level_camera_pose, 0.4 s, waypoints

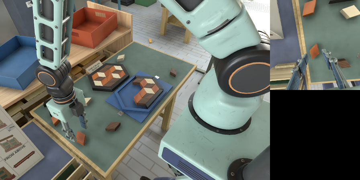R -209 567 353, 0 100 -1, 46 1 89, 50. Base. Camera 1343, 0 71 70, 100 0 0
R448642338500600499546501589050 B500500500

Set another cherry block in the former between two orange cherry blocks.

R447649338
